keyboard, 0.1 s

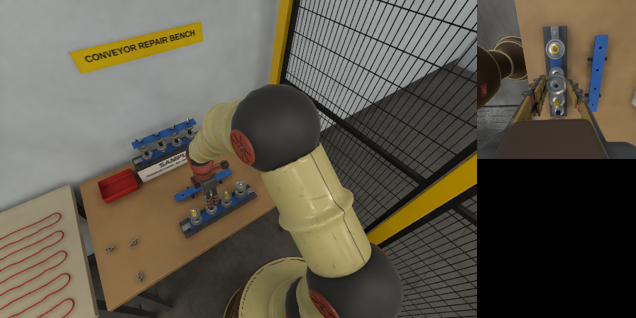R -115 783 420, 0 100 -1, -54 0 84, 47. Base. Camera 937, 0 78 62, 100 0 0

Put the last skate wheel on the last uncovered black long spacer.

> f10 x10
